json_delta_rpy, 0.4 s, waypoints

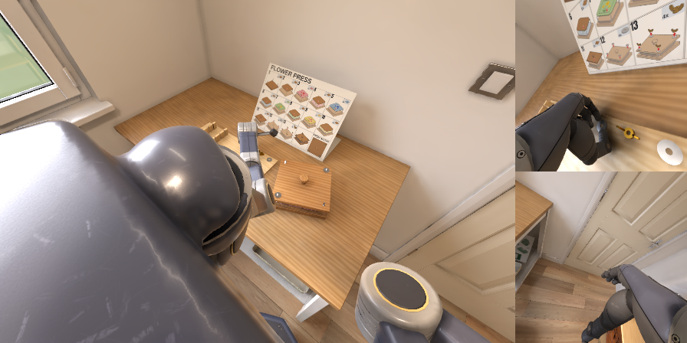R 421 -256 1054, 0 0 -100, 100 0 0, 96, tips 15 -12 123, 21 106 124, 4 106 125, -13 107 122, -28 104 102. L 427 690 804, 1 0 -100, -44 -90 -1, 8, tips 18 -30 107, 18 -63 108, 6 -44 68, -10 -40 60, -21 -40 55. Base. Head 58 50. Camera 74 66 1506, 34 54 -77, 85 -53 0

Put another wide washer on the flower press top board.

{"right": {"position": {"x": 0.3, "y": 0.6, "z": 0.0}, "rotation": {"roll": 0.0, "pitch": -0.1, "yaw": 0.0}}, "left": {"position": {"x": 0.1, "y": -0.3, "z": 23.2}, "rotation": {"roll": -0.1, "pitch": 0.1, "yaw": -0.5}, "grip": 0.00, "thumb": {"thumb_x": -0.3, "thumb_y": -3.5, "thumb_z": -2.1}, "index": {"index_x": 0.3, "index_y": 5.4, "index_z": -2.1}, "middle": {"middle_x": 0.0, "middle_y": 0.0, "middle_z": -2.6}, "ring": {"ring_x": 0.0, "ring_y": -1.0, "ring_z": -1.6}, "little": {"little_x": -0.2, "little_y": -0.4, "little_z": -2.0}}}
